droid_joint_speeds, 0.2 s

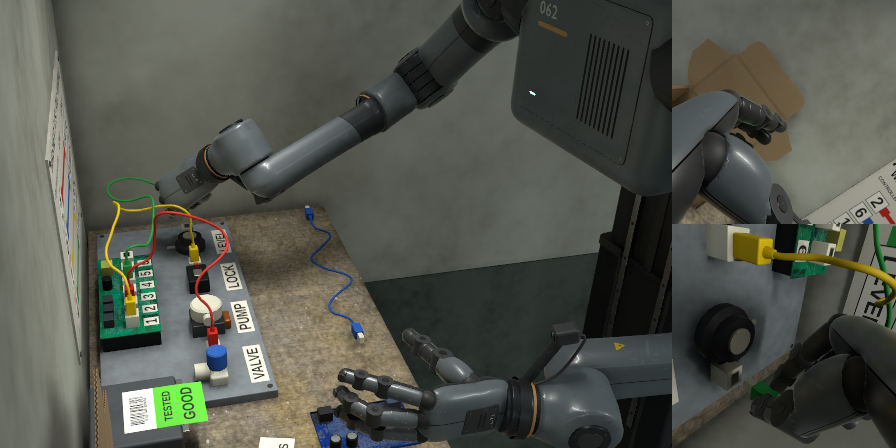R joints -2 48 -20 91 -8 -61 3, 501 -544 93, -10 -82 -56, 94 10 -32, 0, tips 31 34 124, 24 57 125, 6 44 66, -13 40 58. L joints -30 30 -26 119 19 16 84, 446 138 218, 47 -88 8, -88 -47 -4, 96, tips 17 13 122, 29 -106 123, 6 -107 125, -18 -107 121. Torso joints 792. Base. Camera 788 773 788, -36 -80 -49, -92 40 2

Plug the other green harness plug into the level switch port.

[0.00, 0.00, 0.00, -0.01, 0.00, 0.01, 0.00, 1.00, 0.000, 0.000, 0.000, 0.000, 0.000, 0.000, 0.000, 0.000, 0.000, 0.000, 0.000, 0.000, 0.00, 0.00, 0.00, 0.00, 0.00, 0.00, 0.00, 0.00, 0.000, 0.000, 0.000, 0.000, 0.000, 0.000, 0.000, 0.000, 0.000, 0.000, 0.000, 0.000, 0.000, 0.000, 0.000, 0.00]
